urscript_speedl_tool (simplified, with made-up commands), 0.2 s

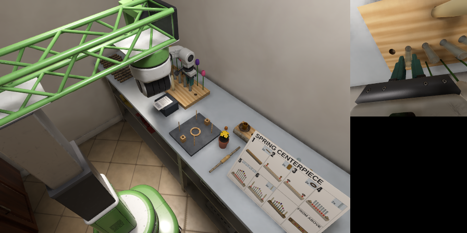R 31 956 1113, 7 100 5, -61 0 79, 20. Base. Camera 1057, -6 76 65, 100 8 0

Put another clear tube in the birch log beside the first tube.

speedl(in_tool([-0.005, 0.001, -0.042, 0.00, 0.00, 0.00]), a=5)
rq_move(216)
set_base([0.000, 0.000, 0.00])
